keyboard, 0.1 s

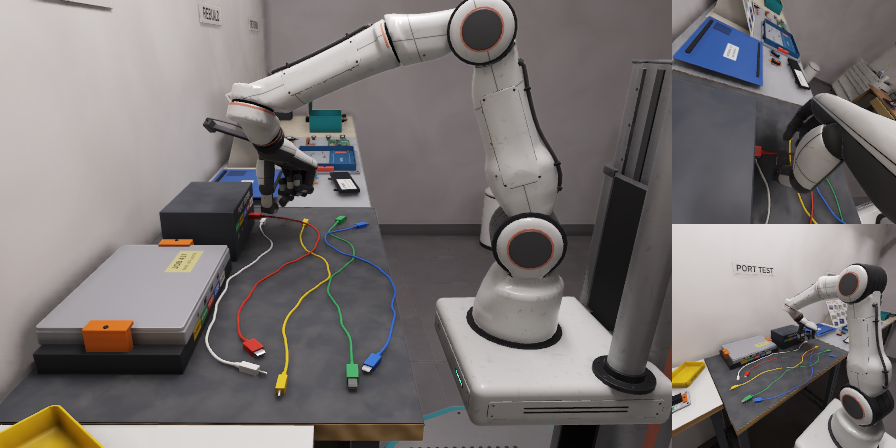R -131 359 1052, -6 100 6, 43 -2 90, 10, tips 22 45 154, 25 90 156, 9 63 96, -14 59 85, -31 57 77. Base. Camera 417, 0 35 94, 100 0 0

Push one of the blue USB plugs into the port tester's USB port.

> d9 r2 w3 e6 z2 middle 0 -1 3 ring 0 -2 1 little 0 0 2
